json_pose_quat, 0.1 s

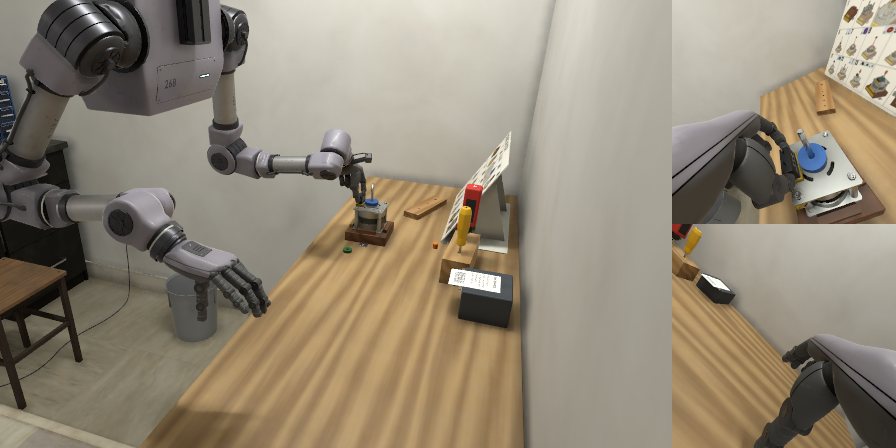R 324 -292 177, 35 -8 -93, 93 13 34, 96, tips 15 -12 123, 26 105 124, 5 106 125, -16 106 122, -40 102 103. L 345 434 122, 20 6 -98, 12 -99 -4, 14, tips 13 -31 122, 23 -75 123, 5 -45 63, -12 -43 56, -28 -40 51. Base. Camera 698 -911 658, -27 87 -41, 95 31 3
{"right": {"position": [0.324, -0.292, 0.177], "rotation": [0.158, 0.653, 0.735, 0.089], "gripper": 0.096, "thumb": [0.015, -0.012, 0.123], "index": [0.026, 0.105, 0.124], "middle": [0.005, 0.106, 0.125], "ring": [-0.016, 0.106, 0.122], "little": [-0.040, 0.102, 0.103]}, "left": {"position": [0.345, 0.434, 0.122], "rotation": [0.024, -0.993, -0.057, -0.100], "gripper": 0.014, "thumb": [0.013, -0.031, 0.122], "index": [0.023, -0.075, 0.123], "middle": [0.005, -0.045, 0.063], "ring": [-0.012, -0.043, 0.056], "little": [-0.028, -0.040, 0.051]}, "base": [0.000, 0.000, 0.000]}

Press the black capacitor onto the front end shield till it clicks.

{"right": {"position": [0.323, -0.291, 0.177]}, "left": {"position": [0.342, 0.437, 0.110], "rotation": [0.030, -0.995, -0.055, -0.079], "gripper": 0.000, "thumb": [0.024, -0.081, 0.089], "index": [0.018, -0.016, 0.087]}}
